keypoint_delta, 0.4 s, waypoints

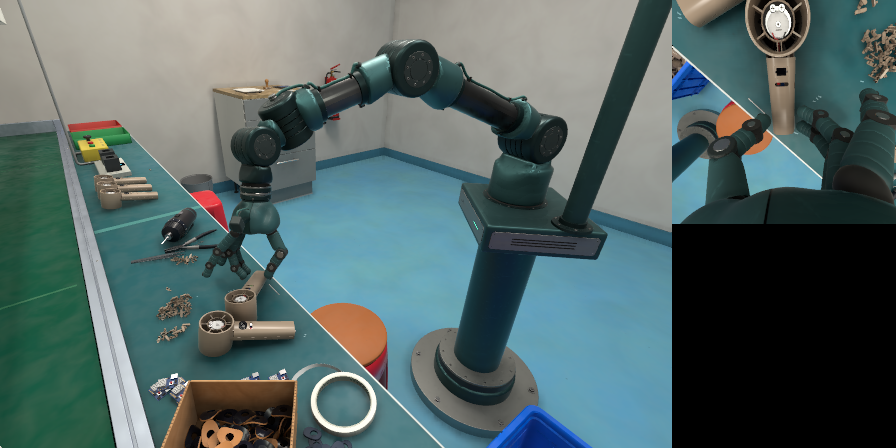R -160 405 569, -4 97 -25, -100 -1 10, 32, tips 0 -26 144, 35 88 140, 12 24 146, -12 24 146, -35 88 140. Camera 446, 0 46 89, 100 -1 0

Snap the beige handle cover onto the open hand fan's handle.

R496481473512503516503506516t500499500i500514490m500501500r500501500l500514490
